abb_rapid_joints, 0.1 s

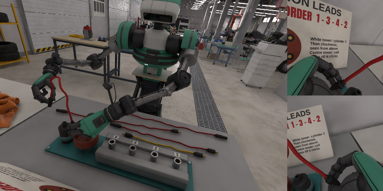R joints 15 44 5 93 68 -54 33, 573 -355 153, 28 68 -68, 92 -38 -1, 12, tips 14 34 123, 25 60 124, 11 61 125, -10 43 56, -22 42 51. L joints 63 0 -54 44 79 -30 28, 658 -153 134, -8 -83 -56, -99 10 0, 12, tips 14 -34 124, 24 -60 125, 6 -61 125, -10 -43 56, -22 -42 51. Torso joints 285. Base. Camera 989 176 523, -86 -19 -48, -28 95 11
T_ROB_R: MoveAbsJ [14.5,44.3,5.3,93.2,68.4,-53.8,33.0], vmax, fine, tool0;
T_ROB_R: g_MoveTo 11.9;
T_ROB_R: Set_thumb [13.8,33.6,123.5];
T_ROB_R: Set_index [24.9,59.9,124.1];
T_ROB_R: Set_middle [10.7,61.1,124.9];
T_ROB_R: Set_ring [-10.3,43.1,55.9];
T_ROB_R: Set_little [-22.1,41.9,50.8];
T_ROB_L: MoveAbsJ [62.8,-0.4,-54.3,43.6,78.9,-30.4,27.7], vmax, fine, tool0;
T_ROB_L: g_MoveTo 11.9;
T_ROB_L: Set_thumb [14.3,-33.5,123.9];
T_ROB_L: Set_index [24.4,-60.0,125.1];
T_ROB_L: Set_middle [6.0,-60.9,124.9];
T_ROB_L: Set_ring [-10.0,-43.2,55.7];
T_ROB_L: Set_little [-21.8,-41.6,51.0];
Set_torso [285.2];
Set_base [0.0,0.0,0.0];

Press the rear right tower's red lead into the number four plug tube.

T_ROB_R: MoveAbsJ [14.6,44.3,5.2,93.1,68.5,-53.8,32.9], vmax, fine, tool0;
T_ROB_R: g_MoveTo 0.0;
T_ROB_R: Set_thumb [21.8,67.6,106.5];
T_ROB_R: Set_index [20.9,44.1,118.2];
T_ROB_R: Set_middle [5.5,42.7,115.0];
T_ROB_R: Set_ring [-10.6,42.6,55.6];
T_ROB_R: Set_little [-21.7,41.9,50.7];
T_ROB_L: MoveAbsJ [62.7,-1.1,-54.2,42.5,79.2,-30.1,26.8], vmax, fine, tool0;
T_ROB_L: g_MoveTo 0.4;
T_ROB_L: Set_thumb [17.9,-62.3,111.0];
T_ROB_L: Set_index [21.9,-45.9,119.3];
T_ROB_L: Set_middle [5.4,-46.3,117.7];
T_ROB_L: Set_ring [-10.2,-43.5,55.5];
T_ROB_L: Set_little [-21.2,-40.8,51.2];
Set_base [0.1,-0.2,0.0];
